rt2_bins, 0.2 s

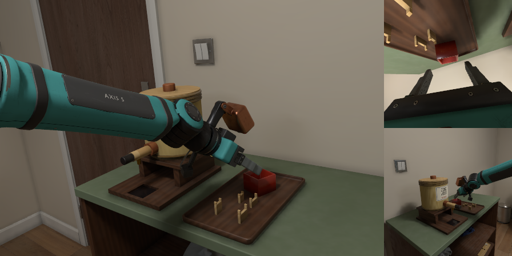R 660 -313 93, 57 -52 -64, 68 73 0, 79. Camera -93 -423 412, 92 29 -27, 28 -96 -9

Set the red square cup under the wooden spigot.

0 130 128 122 128 128 128 72
